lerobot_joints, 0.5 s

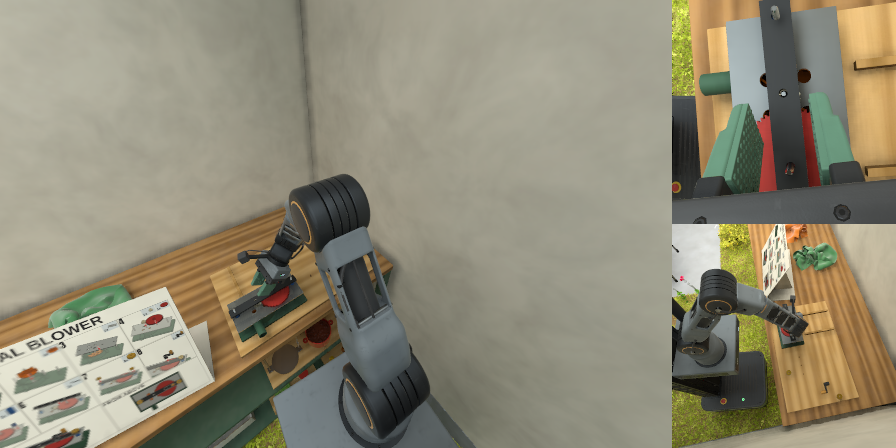R joints -2 29 115 52 56 44, 453 136 132, -9 65 -75, 99 16 2, 35. Torso joints 523. Base. Camera 11 125 737, 64 -37 -67, -50 -87 0
{"j1.pos": -1.8, "j2.pos": 29.0, "j3.pos": 114.8, "j4.pos": 52.5, "j5.pos": 55.9, "j6.pos": 43.6, "grip.pos": 37, "t1.pos": 522.6, "forward.pos": 0.0, "left.pos": 0.0, "turn_left.pos": 0.0}

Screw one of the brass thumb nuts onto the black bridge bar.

{"j1.pos": 5.5, "j2.pos": 38.3, "j3.pos": 90.6, "j4.pos": 22.2, "j5.pos": 73.5, "j6.pos": 35.5, "grip.pos": 44, "t1.pos": 522.5, "forward.pos": 0.0, "left.pos": 0.0, "turn_left.pos": 0.0}
